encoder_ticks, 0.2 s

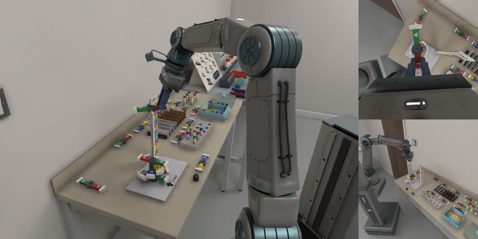R joints 113 16 27 89 13 74 -82, 117 -492 1127, 34 -5 -94, -16 -99 0, 14. Torso joints 471. Base. Camera 392 270 1491, -37 -81 -46, -92 40 2
3337,2228,2351,3056,2196,2887,1119,14,471,0,0,2048

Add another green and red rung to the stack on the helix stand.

3336,2230,2349,3075,2197,2867,1112,0,471,0,0,2048
